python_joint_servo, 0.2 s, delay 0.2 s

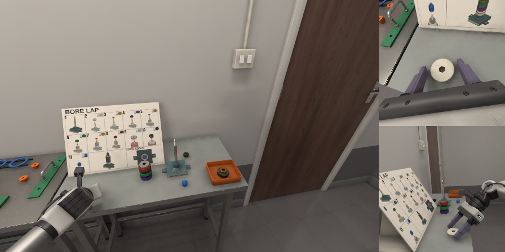R joints -94 87 97 123 140 59 -67, 737 279 20, 70 29 -65, 39 -92 0, 66. Torso joints 535. Base. Camera 258 -20 552, 85 -19 -50, -22 -98 0
arm.servo_j([-1.635, 1.525, 1.687, 2.147, 2.448, 1.038, -1.169])
arm.gripper.move(0.066)
torso.move(0.535)
base.move(0.000, 0.000, 0.000)

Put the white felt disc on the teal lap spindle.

arm.servo_j([-1.635, 1.524, 1.687, 2.147, 2.449, 1.038, -1.168])
arm.gripper.move(0.039)
